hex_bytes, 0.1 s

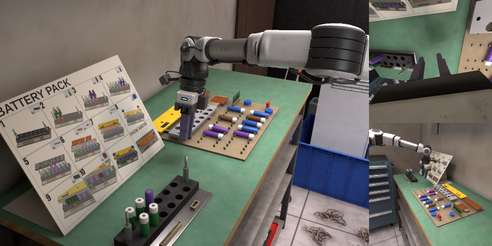R 4 463 845, -12 97 -19, 30 22 93, 31. Base. Camera 557, 0 45 89, 100 0 0

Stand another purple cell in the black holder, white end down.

7E49347D87A76DC874B81800800800
